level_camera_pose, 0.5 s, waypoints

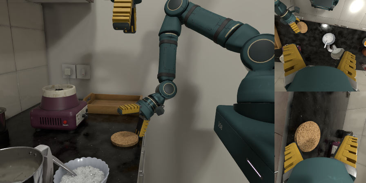R -27 286 643, -72 57 -39, -50 -82 -27, 87. L -26 -27 467, 0 100 0, -9 0 -100, 87. Camera 343, 0 24 97, 100 -2 0
R493571411428557461450418473087 L493493367500600500491500400087

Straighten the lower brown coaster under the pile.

R490572409428557461450418473087
